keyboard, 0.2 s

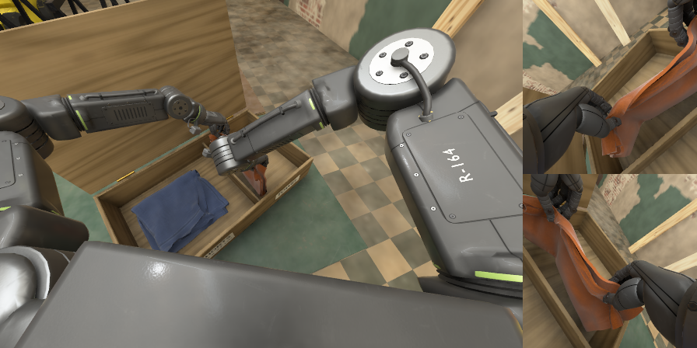R -30 469 316, 0 100 0, 51 0 86, 3, tips 11 38 103, 18 53 105, 4 53 106, -10 45 101, -23 48 92. L -147 470 453, -1 100 -1, -79 -1 -61, 4, tips 20 -37 103, 17 -57 106, 3 -51 104, -9 -43 100, -23 -49 92. Base. Head 8 58. Camera 638, 0 85 53, 100 0 0

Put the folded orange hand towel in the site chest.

R> f6 x3 L> f6 s1 x4
